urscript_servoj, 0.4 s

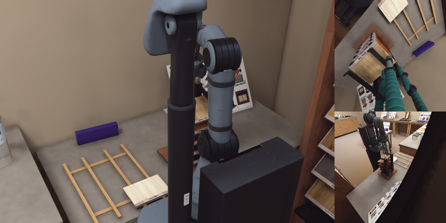R joints 46 -31 -3 106 -17 75 143, 489 -178 306, 25 0 -97, 0 100 0, 44. Torso joints 704. Base. Camera -566 495 1037, 73 -43 -53, -51 -86 0
servoj([0.8079, -0.5493, -0.0515, 1.8453, -0.2921, 1.3042, 2.4961])
rq_move(167)
set_torso([0.704])
set_base([0.000, 0.000, 0.0000])

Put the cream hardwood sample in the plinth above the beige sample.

servoj([0.8062, -0.5413, -0.0700, 1.7778, -0.3324, 1.4123, 2.4579])
set_base([0.000, 0.000, -0.0002])
